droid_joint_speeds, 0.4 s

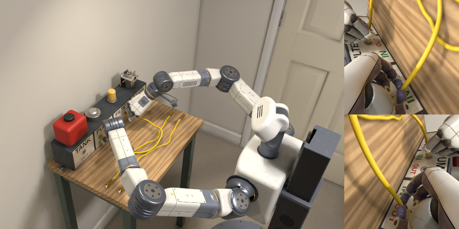R joints 107 18 -90 76 100 -53 -47, 653 48 43, 60 -2 -80, -7 99 -8, 0, tips 18 38 105, 19 54 107, 7 45 63, -10 43 56, -22 42 51. L joints -54 131 65 89 118 -52 -68, 640 234 45, 58 19 -79, -7 98 19, 0, tips 18 -39 105, 19 -54 107, 6 -45 63, -10 -43 56, -22 -42 51. Torso joints 412. Camera -158 1052 1173, 39 -65 -65, -83 -55 5

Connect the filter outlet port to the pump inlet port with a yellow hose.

[-0.04, -0.04, 0.02, -0.12, 0.02, -0.01, -0.09, 1.00, 0.000, 0.000, 0.000, 0.000, 0.000, 0.000, 0.000, 0.000, 0.000, 0.000, 0.000, 0.000, 0.000, 0.000, 0.000, 0.03, -0.01, 0.00, 0.03, -0.02, 0.01, 0.02, 1.00, 0.000, 0.000, 0.000, 0.000, 0.000, 0.000, 0.000, 0.000, 0.000, 0.000, 0.000, 0.000, 0.000, 0.000, 0.000, 0.000]
